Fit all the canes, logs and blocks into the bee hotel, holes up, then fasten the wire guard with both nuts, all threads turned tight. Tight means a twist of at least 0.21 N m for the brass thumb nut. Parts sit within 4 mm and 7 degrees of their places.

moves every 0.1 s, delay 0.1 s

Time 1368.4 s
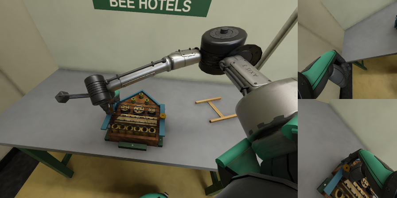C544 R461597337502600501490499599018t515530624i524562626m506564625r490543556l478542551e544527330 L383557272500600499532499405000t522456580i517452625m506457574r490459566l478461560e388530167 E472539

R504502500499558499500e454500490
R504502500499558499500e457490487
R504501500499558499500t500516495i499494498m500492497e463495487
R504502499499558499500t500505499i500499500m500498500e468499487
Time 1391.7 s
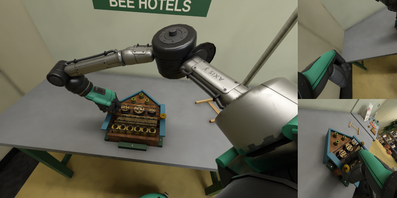C544 R461598337500600500599500517023t514525624i525563626m505564627r490543556l478542550e515526322 L383557272500600500532499405000t522456580i517452625m506457574r490459566l478461560e388529166 E472539

Rt500495500i500508499m500507498r500499502l500499501
R499500499t501498500i499509499m501508499r500498506l501498505
Rt501500500r500499504l500498504
Ri500502500r500497504l500500505
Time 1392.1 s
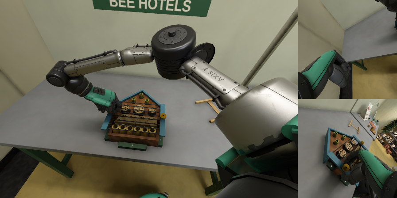C544 R461598337500600500599500516035t515521624i524571625m505571625r490542559l478540553e515527322 L383557272500600500532500405000t522456580i517452625m506457574r490459566l478461560e388529167 E472539

Rm501500500r500498504l500499504
R501499500500489500500l501499504
R500499500500466500500i500499500m500499500
R500499500501446500500r500500502e520477506
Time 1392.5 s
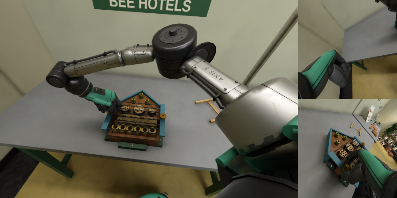C544 R461598337500600500596500527035t515522624i524572625m507572625r490539564l478539558e515526322 L383557272500600500532500405000t522456580i517452625m506457574r490459566l478461560e388529166 E472539

R501500500501437500500l500500501
R501499500500436500500r500501501
R500499500500437500500r500501501e540480508
R500499500501437500500
